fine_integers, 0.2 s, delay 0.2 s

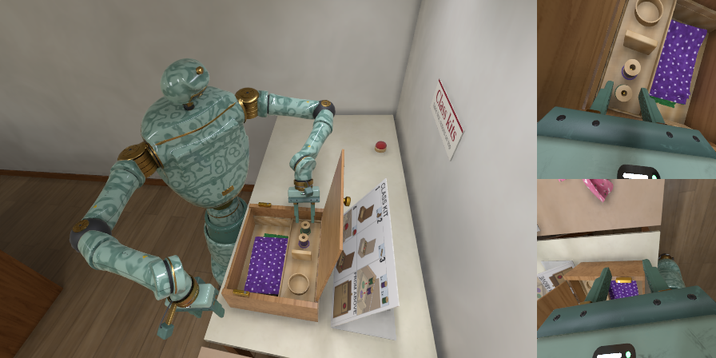R 595 -316 238, 11 10 -99, -69 -71 -15, 55. L 505 120 135, 36 -36 -86, -71 -70 0, 45. Base. Camera 952 -276 959, -61 37 -70, 63 76 -14
59453,-31588,23811,-27861,11242,-983,5526,50488,11952,13537,26315,-10974,7169,4525,0,0,0

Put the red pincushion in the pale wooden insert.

59434,-31593,23806,-27862,11243,-986,5526,47992,14731,21981,27118,-9650,7224,4525,1,31,0
